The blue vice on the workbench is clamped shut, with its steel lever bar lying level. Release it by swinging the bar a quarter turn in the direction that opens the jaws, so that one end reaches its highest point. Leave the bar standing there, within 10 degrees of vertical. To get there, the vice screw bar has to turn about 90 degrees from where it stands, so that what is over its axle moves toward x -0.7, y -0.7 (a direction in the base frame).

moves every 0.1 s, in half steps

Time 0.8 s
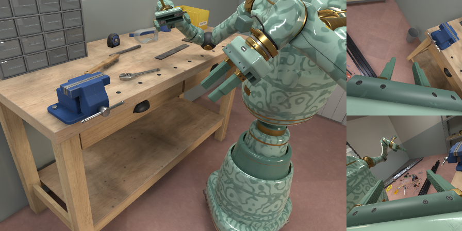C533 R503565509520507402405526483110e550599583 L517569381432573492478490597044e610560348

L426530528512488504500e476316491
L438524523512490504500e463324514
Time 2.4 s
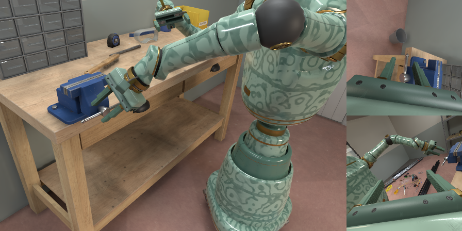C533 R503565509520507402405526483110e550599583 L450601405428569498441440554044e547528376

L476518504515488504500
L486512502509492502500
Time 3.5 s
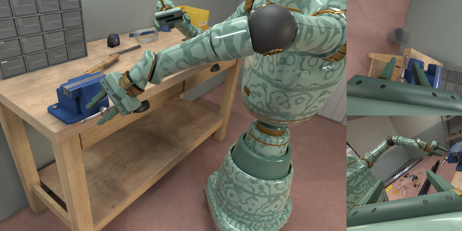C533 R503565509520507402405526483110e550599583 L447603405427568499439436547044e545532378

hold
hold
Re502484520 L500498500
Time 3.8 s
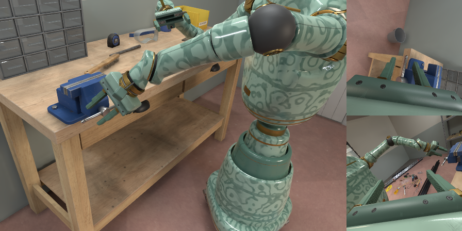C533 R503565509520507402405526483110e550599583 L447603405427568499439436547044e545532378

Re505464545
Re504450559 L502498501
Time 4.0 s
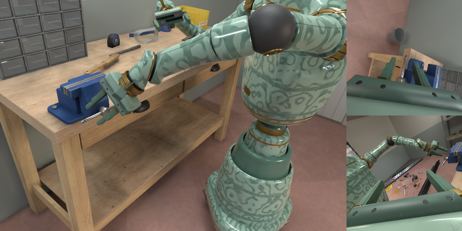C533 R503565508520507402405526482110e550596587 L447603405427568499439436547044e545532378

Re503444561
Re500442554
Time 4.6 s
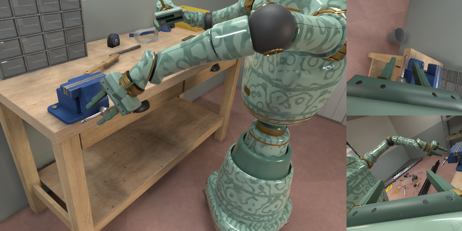C533 R503565509520507402405526482110e550578602 L447603405427568499439436547044e545532378

hold
hold
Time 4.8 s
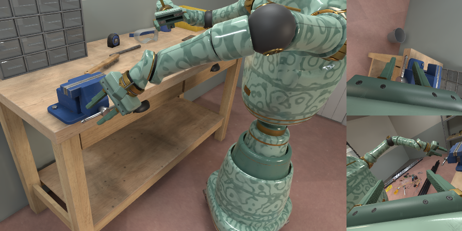C533 R503565509520507402405526483110e550577602 L447603405427568499439436547044e545532378

R502498501
Re499502502 L502496501e501504496
Re495508503 Le502506494
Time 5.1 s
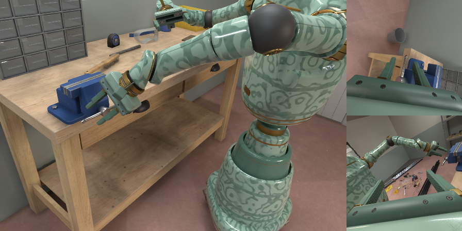C533 R503565509520507402405526482110e550578602 L447603406427568499439436547044e545532378

R501498498e492516504 L501496498e502508491
R500496500e491520505 Le502510491
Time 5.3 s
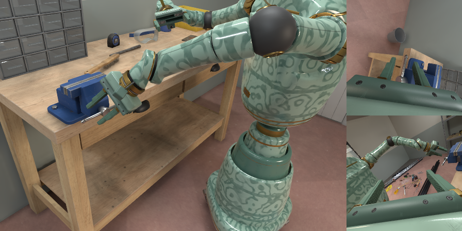C533 R503565509520507402405526482110e549579603 L447603405427568499439436548044e545533377

Re488522506 Le502512491
Re488526506 Le502514488
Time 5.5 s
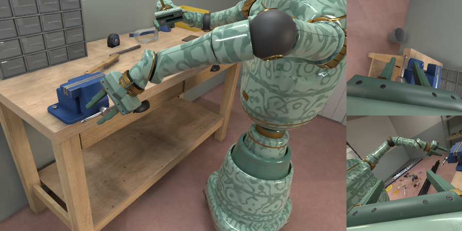C533 R503565509520507402405526483110e548581603 L447603405427568499439436548044e545534376

Re486528504 L500498500e502516488
Re485528506 Le500516490
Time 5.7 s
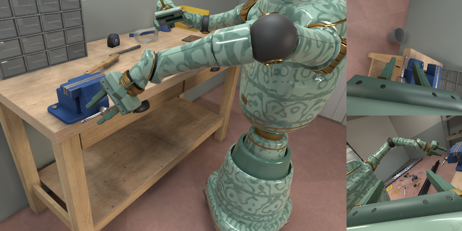C533 R503565509520507402405526483110e546584604 L447603405427568499439436548044e546536374

Re486526504 Le502516491
R503500500e488522503 L500498500e502514491
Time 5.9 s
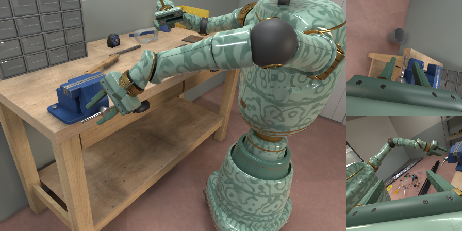C533 R503565509520507402405526483110e545587604 L447603405427568499439436548044e546538373

Re490518503 L500498500e501512493
Re493514502 L502502501e500510497
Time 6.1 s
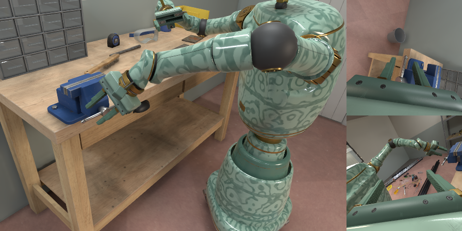C533 R503565509520508402405526483110e544589605 L447603405427568499439436548044e546539373

R500500500 Le498506499
R500500500
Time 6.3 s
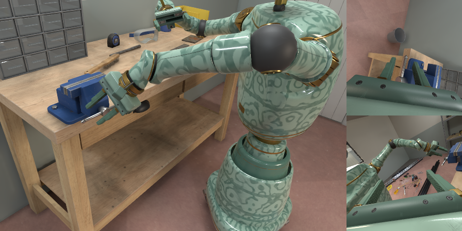C533 R503565509520507402405526483110e543590605 L447603406427568499440436548044e546539372

hold
hold
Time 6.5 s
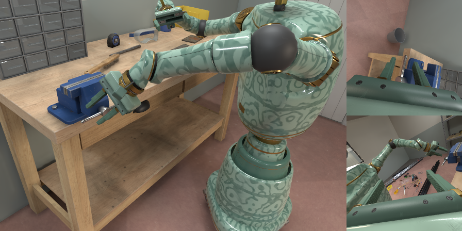C533 R503565509520507402405526483110e543590605 L447603406427568499440436548044e546539372

hold
hold
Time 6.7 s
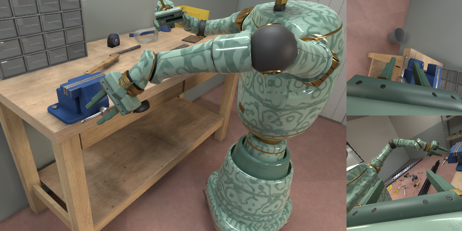C533 R503565509520507402405526483110e543590605 L447603406427568499440436548044e546540372

L494504501
L488510503503500500500
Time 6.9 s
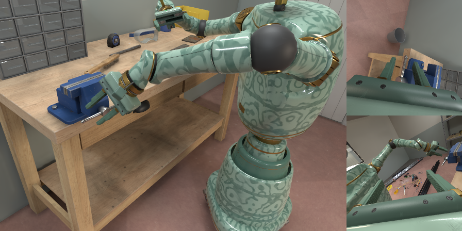C533 R503565509520507402405526483110e543590605 L447603406427568499440436548044e546540373

L478518505504502501500
L474522507504504501500
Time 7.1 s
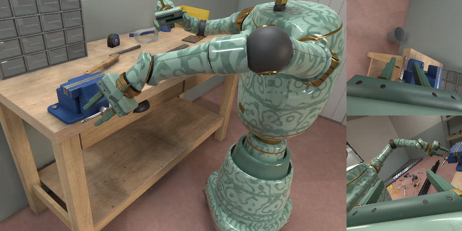C533 R503565509520507402405526483110e543590605 L444605406427568500440435547044e544541374

L472526506506504499500
L472526506506504499500
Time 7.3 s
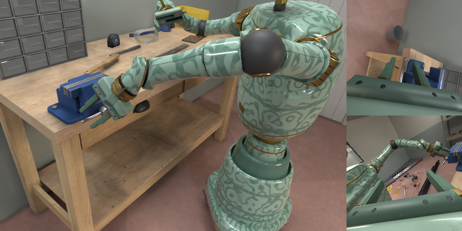C533 R503565509520507402405526483110e543590605 L441608407427568503440435547044e542543375

L475522503
L480516502
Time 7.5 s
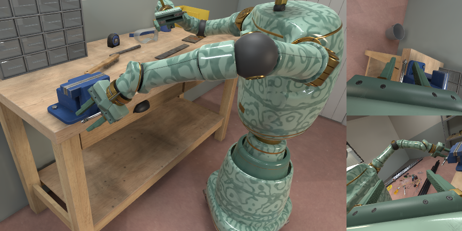C533 R503565509520507402405526483110e543590605 L438610407427568504441434546044e540545377

L487510500
L493506499e494516501
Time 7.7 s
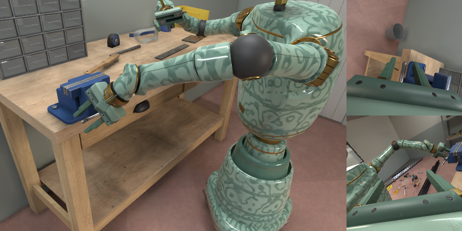C533 R503565509520507402405526483110e543590605 L437612407427568504441434546044e538546378

L497504500
hold
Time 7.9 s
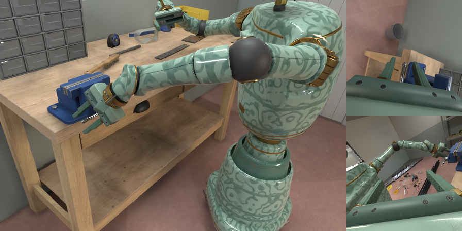C533 R503565509520507402405526483110e543590605 L436612407427569504441434546044e538548378

hold
hold
L503498500500500500460
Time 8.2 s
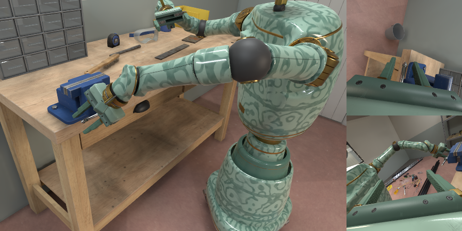C533 R503565509520507402405526483110e543590605 L436612407427568504441434546044e538548378

L501498498500500500460
L500498500500500500461
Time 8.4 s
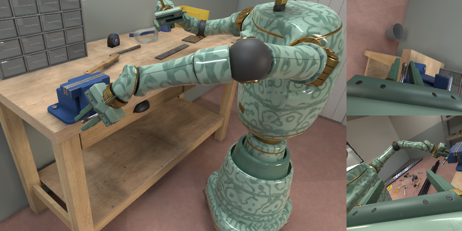C533 R503565509520507402405526483110e543590605 L436612407427568504441434546012e538548378

hold
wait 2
L501498498497502500500
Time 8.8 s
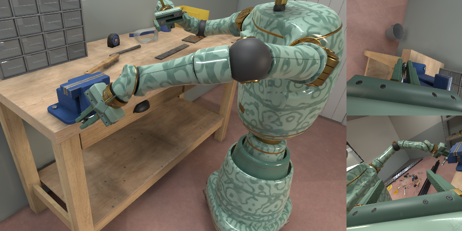C533 R503565509520507402405526483110e543590605 L436612407427568504441434546012e538548378

L501496498497504500500
L502490501494506501500
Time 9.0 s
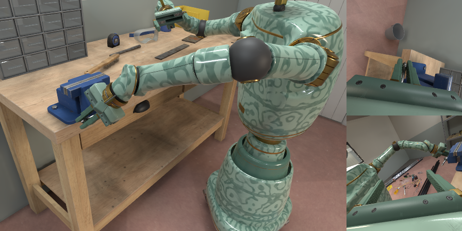C533 R503565509520507402405526483110e543590605 L436612407427568505442435548012e538548378

L502486501489508501500
L502480501486512502500
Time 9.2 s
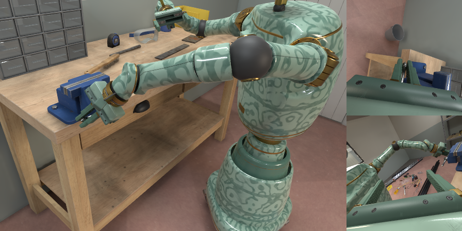C533 R503565509520507402405526483110e543590605 L436611407427568504444437553012e538547378

L503476502484514500500
L505472504483516502500
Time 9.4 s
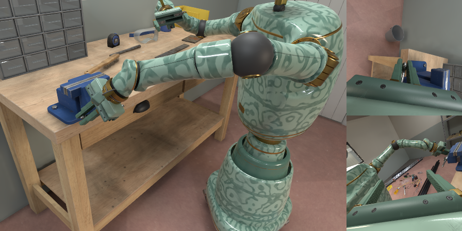C533 R503565509520507402405526483110e543590605 L437608407427569503447440560012e539545378

L505470507482518503500
L507470508482518503500
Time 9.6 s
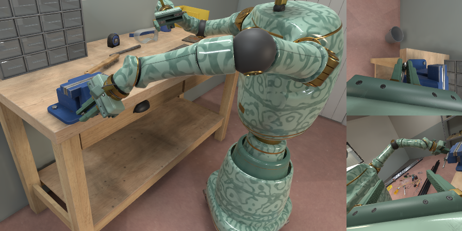C533 R503565509520507402405526482110e543590605 L437606408427568503451444567012e539543378

L508472509483516502500
L508474512483516502500
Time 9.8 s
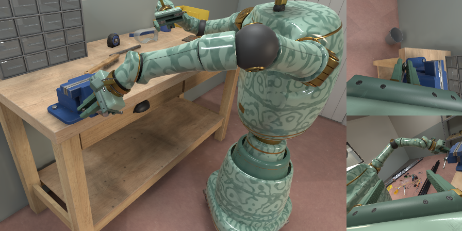C533 R503565509520507402405526482110e543590605 L438603409427568503455449573012e540541379

L508474512483516502500e507488498
L512474514482518503500e508488496
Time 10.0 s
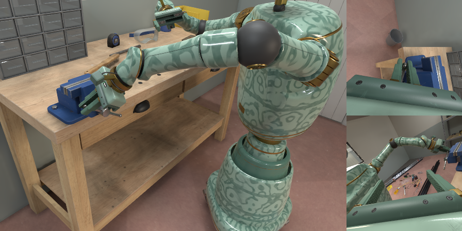C533 R503565509520507402405526482110e543590605 L439601410426568503460454579012e541540379

L512474517482518503500e508488496
L512476517480518502500
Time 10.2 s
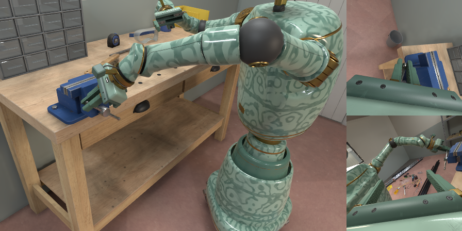C533 R503565509520507402405526482110e543590605 L440599411426567502465459584012e542538378

L513478518482518501500
L512480520480520502500
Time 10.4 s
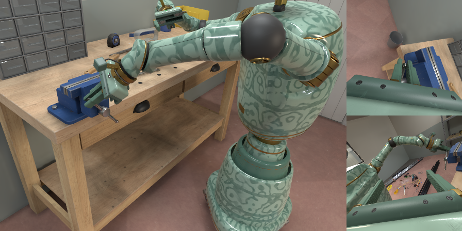C533 R503565509520507402405526483110e543590605 L442597413426567502471466589012e542536379

L514482521480520502500e505494497
L515482522479522504500
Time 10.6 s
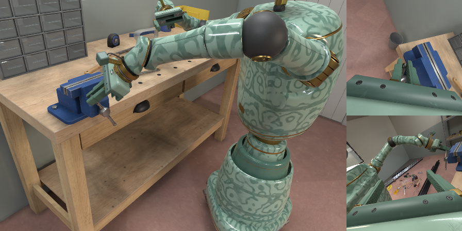C533 R503565509520507402405526483110e543590605 L443596415426567501477472593012e543535379

L515486522478522503500
L516488525476524501500e502490504
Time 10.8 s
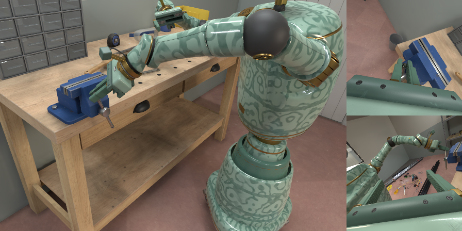C533 R503565509520507402405526483110e543590605 L445595417425567501484481597012e543534379

L516490525476524501500e504496498
L514492524476524501500e501500498
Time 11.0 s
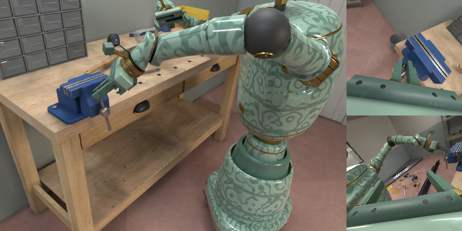C533 R503565508520507402405526482110e543590605 L446594419425566501492489599012e544534379

L512494520479520501500
L509496517483516502500
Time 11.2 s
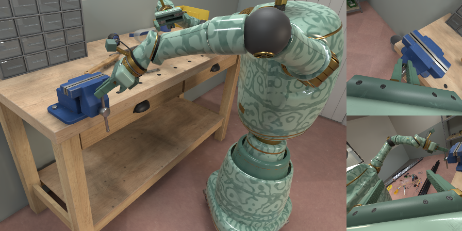C533 R503565508520507402405526483110e543590605 L448594420425566501498497600012e544533379

L506496515489512501500e498504499
L504496511494508501500e501510493
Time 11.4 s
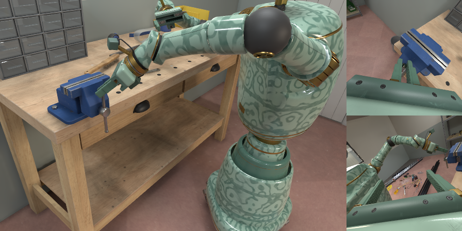C533 R503565508520507402405526483110e543590605 L448594421425566501502501600012e544533379

hold
hold
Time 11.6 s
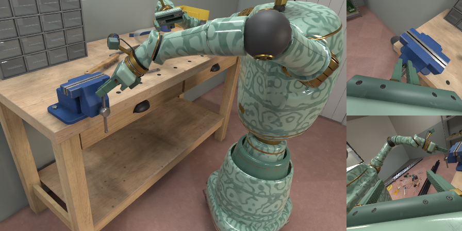C533 R503565508520507402405526483110e543590605 L448593421425566501502501600012e544534378

hold
hold
L502498501500500500500
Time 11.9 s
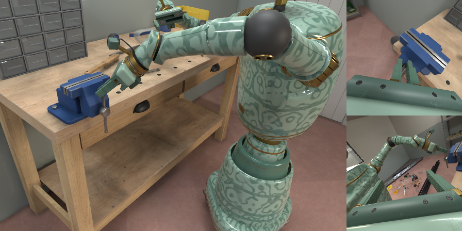C533 R503565508520507402405526483110e543590605 L448593421425566501502501600012e544534378

hold
hold
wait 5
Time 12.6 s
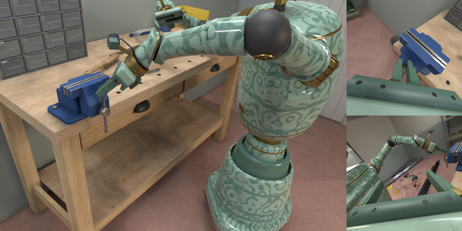C533 R503565509520507402405526483110e543590605 L448593421425566501502501600012e544534378

L503498500500500500528
hold
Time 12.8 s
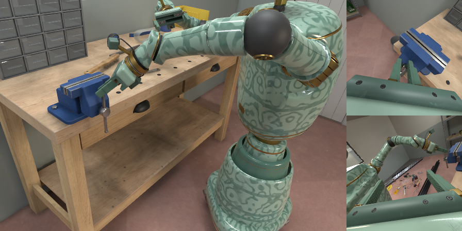C533 R503565509520507402405526483110e543590605 L449593421425566501503501600032e544534378

hold
hold
hold
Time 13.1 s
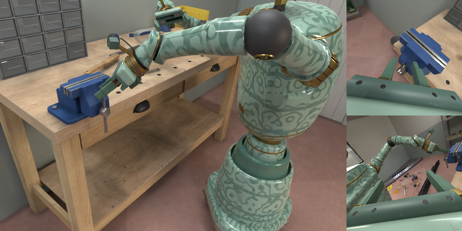C533 R503565509520507402405526483110e543590605 L449593421425566501502501600040e544534378

L506492502
L516482505e509500489
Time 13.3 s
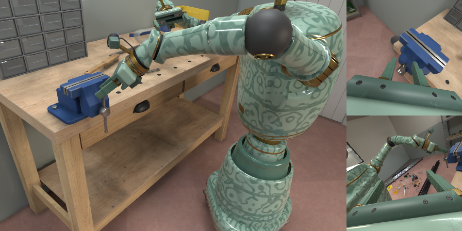C533 R503565509520507402405526483110e543590605 L449592421425566501502501600040e544534378

L530472504502502501500e521504473
L542466495e531498468
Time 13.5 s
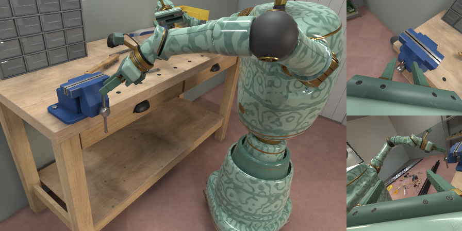C533 R503565509520507402405526482110e543590605 L453590421425566502503501600040e546534375

L556460488500500500500e543486465
L564454487
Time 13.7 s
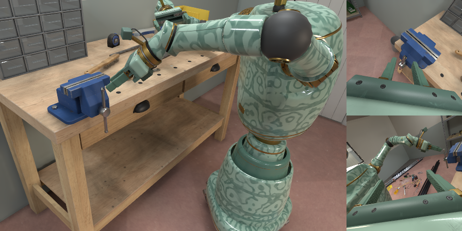C533 R503565509520507402405526482110e543590605 L459585420425566502503501600040e550533372

L565460486
L557466484
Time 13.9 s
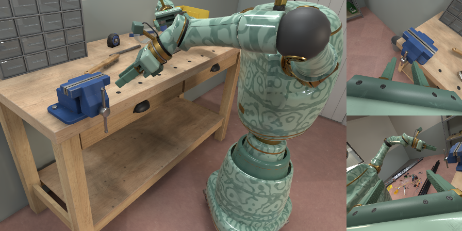C533 R503565509520507402405526482110e543590605 L466581419425566502503501600040e556531368

L541478487
L526488490
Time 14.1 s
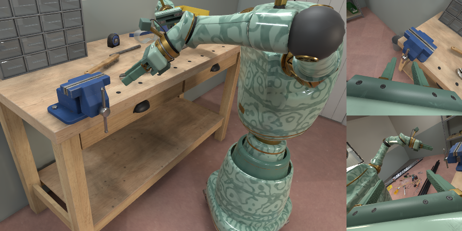C533 R503565509520507402405526482110e543590605 L469579417425566502503501600040e560530366

L511494496
hold
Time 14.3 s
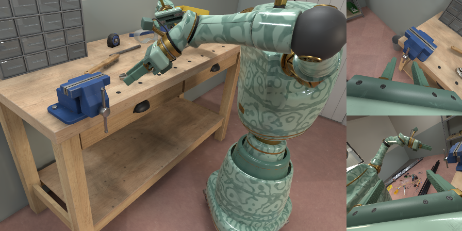C533 R503565509520507402405526483110e543590605 L470579417425566502503501600040e562529365

hold
hold
